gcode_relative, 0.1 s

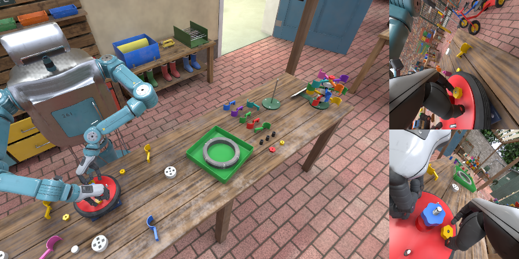R 579 -70 103, 0 -1 -100, 18 98 -1, 20, tips 8 21 124, 15 69 125, 7 44 74. L 471 -67 105, 34 8 -94, -20 98 1, 19, tips 14 -25 124, 14 -75 126, 7 -43 74. Base. Camera 1160 55 946, -59 37 -72, 57 82 -4

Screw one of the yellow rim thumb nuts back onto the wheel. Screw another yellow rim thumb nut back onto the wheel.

T1 G91 G1 X-5.7 Y-2.1 Z0.0 A-0.4 B0.2 C3.6 S16.8
T1 M100 (thumb) 1.9 0.9 -0.2
T2 G91 G1 X-3.9 Y-4.4 Z-0.3 A-0.3 B0.2 C4.0 S16.2
